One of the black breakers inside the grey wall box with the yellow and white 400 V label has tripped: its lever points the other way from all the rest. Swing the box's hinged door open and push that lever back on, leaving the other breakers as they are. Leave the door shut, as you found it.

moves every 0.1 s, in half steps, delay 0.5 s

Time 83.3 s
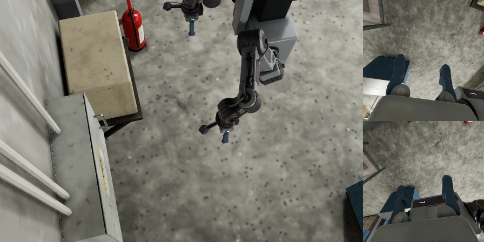C568 R514817478500600500480500598072e552773522 L544830376500600500480500598072e563773431

hold
B502500503
B506500511
B512500523
B518500535
B523500546
B528500555
B533501563
B537501570
B539501576
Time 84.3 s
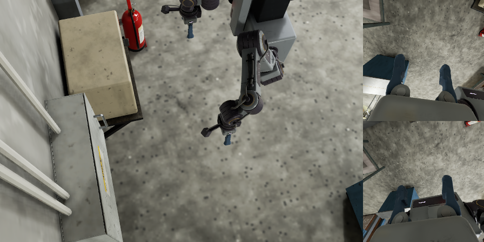C568 R510817471500600500472500596072e546773518 L547830371500600500472500596072e563773429

B540501579
B542502581
B542502581
B541502580
B539502576
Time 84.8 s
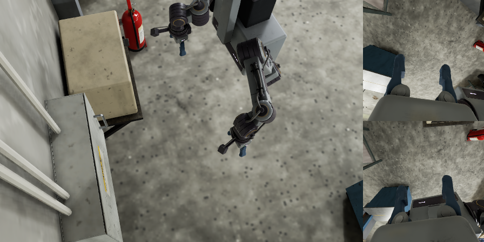C568 R501817447500600500449500586072e525773503 L561830359500600500449500586072e562773419

B537501571
B533501564
B529501557
B524500547
B519500537
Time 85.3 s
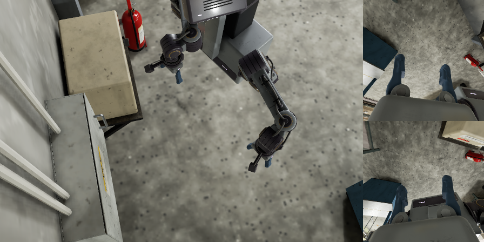C568 R498817417500600500427500568072e505773477 L581830350500600500427500568072e565773408

B513500525
B507500514
hold
hold
hold
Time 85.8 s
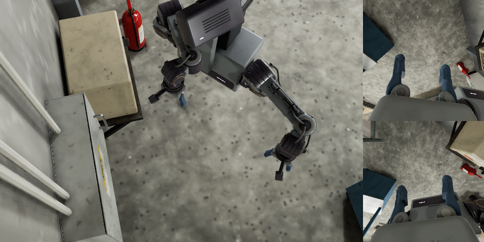C568 R500817399500600500416500555072e496773457 L593830347500600500416500555072e568773400

hold
R497504506500504500500 L481500494498504504500
R493510513500510500460 L460502486495506509500
R488518521500518500460e449492511 L429504477491512515500
R483524528500526500460e433492517 L405506471490516521500
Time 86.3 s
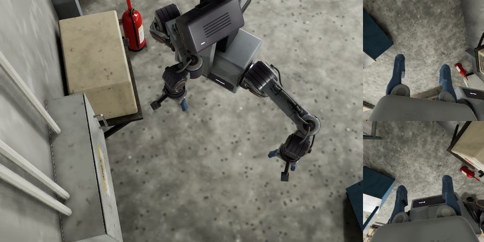C568 R500817397500600500415500553072e495773454 L595830347500600500415500553072e569773400

R477530536500532500460e416494522 L382506467488520525500
R474534545500538500460e406498525 L366506469487520527500
R473538549500542500460e405500533 L359508472487522527500
R471540553500546500460e411504539 L353508476487522529500
R469544555500548500463e422506546 L352510482487520529500
R469544555500548500500e430508549 L352510488487520529500
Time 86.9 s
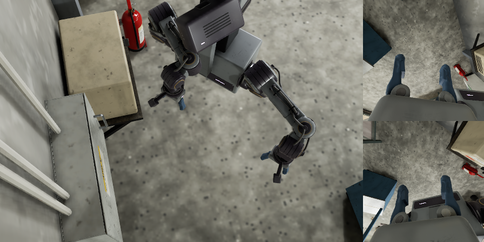C568 R498820400500600500421500562059e485772456 L584831343492600496419495559072e568773400

R469544557500548500500e434512545 L351512494487520527500
R469544557500548500500 L351514500487520527500
R469544555502548498500 L352516506487520527500e469508509
R471544553502546498500 L353518512487520527460e469510511
R475538549502540500500 L355518520487520527460
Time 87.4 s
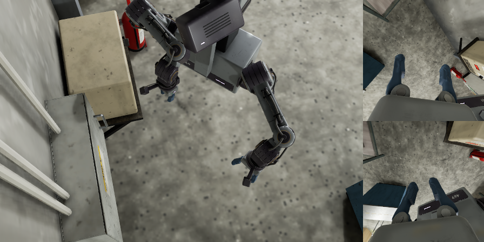C568 R493828410500600500443500583015e467773464 L555832338472596490430487570072e564774400

R478534542500534500500 L356520526487520527460
R481526534500526500500 L359522534487520527460e467512513
R486520525500520500500 L359524540487520527465e481506510
L362524548487520527500e492502505
R497506506500506500500 L365524553487520527500e498502500
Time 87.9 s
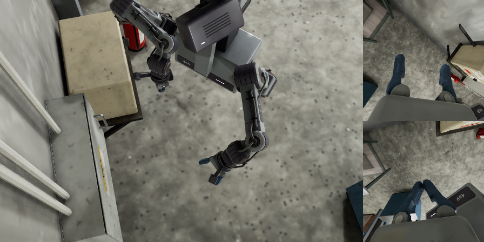C568 R486837422500600500474500596000e454777471 L525836338454588487443483581070e557776401

L369522561485520528500e499504494
L372522569485522530500e497506488
L377522576485522530500e494510482
L382522584485524532500e492516475
L386520591483524532500e487522471
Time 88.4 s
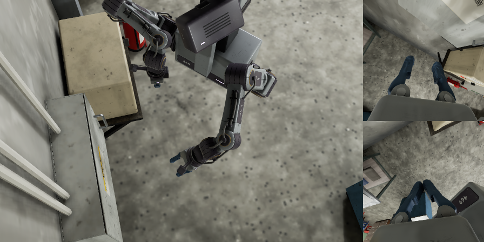C568 R483842427500600500489500599000e449780474 L496841346437577487459481589028e552778403

L391518597483524534500e481528472
L397516602483526536500e473534474
L406514608481526536500e469540475
L418510608481528536500e471542473
L430506603483526536500e471544473
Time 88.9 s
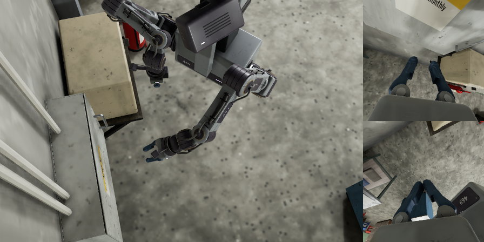C568 R483842427500600500490500599000e449780474 L468846362420560492479485597024e551781399

L448502587487522529500e477540474
L462500568488516525500e484534475
L478500544e490524483
L488500523495506509500e495514490
L497500508498504504500
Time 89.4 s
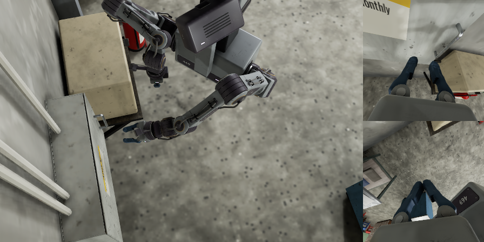C568 R483842428500600500490500599000e449780474 L449849383408539502500494600024e545788394

hold
L500500500
hold
hold
L488504501
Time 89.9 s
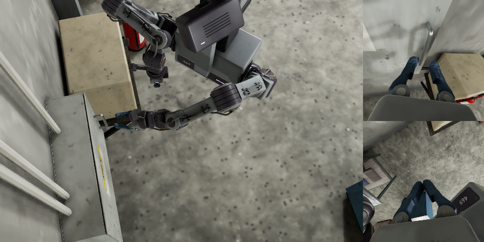C568 R483842428500600500490500599000e449780474 L444849392404529507508500600024e543793391

L476508502e487520495
L460512504e481534488
L450514503e476546484
L444516503e472554485
L442518502500498500483e471558489
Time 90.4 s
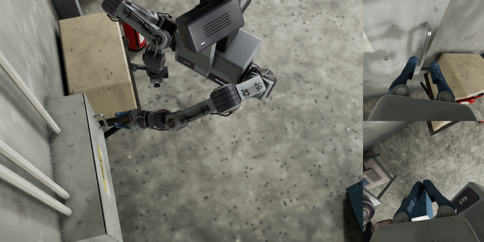C568 R483842427500600500490500599000e449780474 L443849392404528508508500600024e542794390

L448516503e475556490
L458514500e479550492
L472508501e487534495
hold
hold
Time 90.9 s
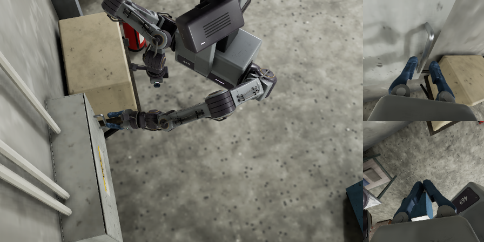C568 R483842427500600500490500599000e449780474 L434852393404528508509500600024e538803388

L502502500
L514502503500502500500
L530500503
L559500506500504500500
L587500510500508500500
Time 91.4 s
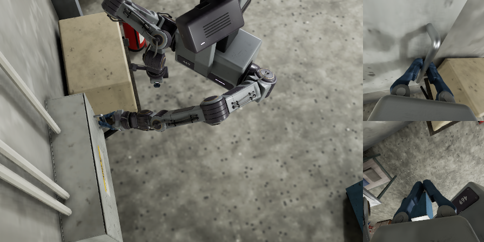C568 R483842427500600500490500599000e449780474 L428853393404528507508500600005e535809387

L615500509500510500500
R500500498 L631500503500510500500
R491504493499498506500 L638500497500512500500
R480508482495494513500 L644500490500512500500
R465512469492488521500 L643500482502512500500e610476455
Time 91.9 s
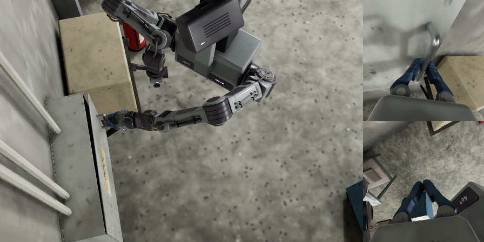C568 R483842428500600500490500599000e449780474 L436854394404528509510500600005e540805384

R452516456489484527500 L642500474500512498500e618486456
R442518445485480534500e532480481 L639500466500512500500e623492462
R437518436482476538500e536478480 L639500458500512500500e628496471
R435516432480476540500 L636500451500512500500e631500481
R435512432480474542500 L631500443500512500500
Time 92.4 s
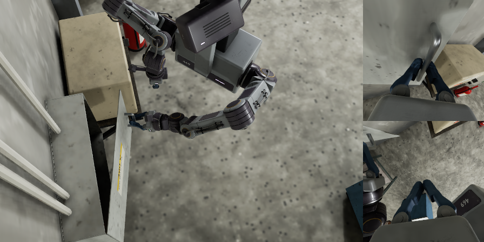C568 R481843425495600498487502599000e451780473 L464854393406528517517500598005e558796376

R439508432480476542500 L628500435500512500500
R441504429480474542500 L624500430500512502500
R445502429480474542500 L621500422500510500500
R449498431480474542500 L618500416500510500500
R453494432480476542500 L614500409498510500500
